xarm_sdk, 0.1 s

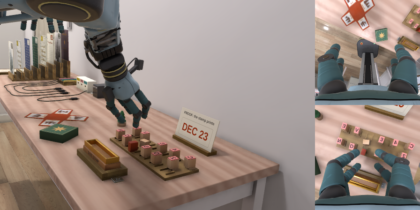R 437 -360 119, 50 -3 -87, -10 -100 -2, 32, tips 19 -24 131, 19 24 131, -19 24 131, -19 -24 131. L 452 9 328, 0 0 -100, 0 -100 0, 112, tips 19 66 131, 19 -66 131, -19 -66 131, -19 66 131. Camera -208 -823 348, 83 50 -24, 53 -85 6
right.set_servo_cartesian([437.1, -359.8, 119.1, -178.5, -30.0, -6.3])
right.set_gripper_position(241)
right.move_thumb(18.6, -23.9, 131.2)
right.move_index(18.6, 24.0, 131.2)
right.move_middle(-18.6, 24.0, 131.2)
right.move_ring(-18.6, -23.8, 131.4)
left.set_servo_cartesian([452.3, 9.4, 327.6, -179.9, 0.1, 0.0])
left.set_gripper_position(850)
left.move_thumb(18.6, 66.1, 131.0)
left.move_index(18.6, -66.1, 131.0)
left.move_middle(-18.6, -66.1, 131.0)
left.move_ring(-18.6, 66.1, 131.0)

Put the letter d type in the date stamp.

right.set_servo_cartesian([462.9, -331.8, 104.1, -184.1, -28.8, 28.1])
right.set_gripper_position(246)
right.move_thumb(18.6, -23.4, 131.2)
right.move_index(18.6, 24.5, 131.5)
right.move_middle(-18.6, 24.5, 131.5)
right.move_ring(-18.6, -23.7, 131.4)
left.set_servo_cartesian([452.4, 9.4, 327.5, -179.9, 0.0, 0.0])
